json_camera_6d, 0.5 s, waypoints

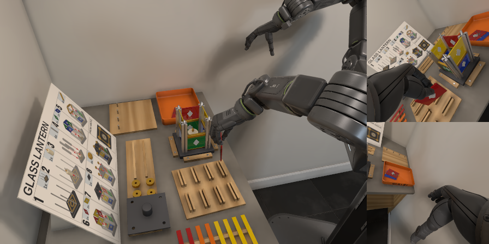R 286 -271 1022, 1 77 63, -85 -33 42, 81, tips 13 -10 103, 18 89 104, 3 90 105, -11 90 102, -24 88 86. L 114 45 817, 0 76 65, 100 5 -5, 0, tips 13 -35 105, 17 -45 106, 4 -46 105, -11 -46 102, -23 -41 92. Base. Camera 695, -1 -77 -64
{"right": {"position": [0.286, -0.271, 1.022], "rotation": [-0.534, 0.538, -0.652, -0.845, -0.334, 0.417], "gripper": 0.081, "thumb": [0.013, -0.010, 0.103], "index": [0.018, 0.089, 0.104], "middle": [0.003, 0.090, 0.105], "ring": [-0.011, 0.090, 0.102], "little": [-0.024, 0.088, 0.086]}, "left": {"position": [0.114, 0.045, 0.817], "rotation": [0.072, -0.644, 0.762, 0.997, 0.047, -0.054], "gripper": 0.000, "thumb": [0.013, -0.035, 0.105], "index": [0.017, -0.045, 0.106], "middle": [0.004, -0.046, 0.105], "ring": [-0.011, -0.046, 0.102], "little": [-0.023, -0.041, 0.092]}, "base": [0.000, 0.000, 0.000]}

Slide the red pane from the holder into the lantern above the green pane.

{"right": {"position": [0.286, -0.271, 1.022], "rotation": [-0.535, 0.538, -0.652, -0.845, -0.334, 0.417], "gripper": 0.081, "thumb": [0.013, -0.010, 0.103], "index": [0.018, 0.089, 0.104], "middle": [0.003, 0.090, 0.105], "ring": [-0.011, 0.090, 0.102], "little": [-0.024, 0.088, 0.086]}, "left": {"position": [0.079, -0.051, 0.793], "rotation": [0.635, -0.503, 0.586, 0.772, 0.420, -0.477], "gripper": 0.000, "thumb": [0.014, -0.050, 0.099], "index": [0.017, -0.036, 0.103], "middle": [0.004, -0.042, 0.104], "ring": [-0.010, -0.046, 0.102], "little": [-0.023, -0.041, 0.092]}, "base": [0.000, 0.000, 0.001]}
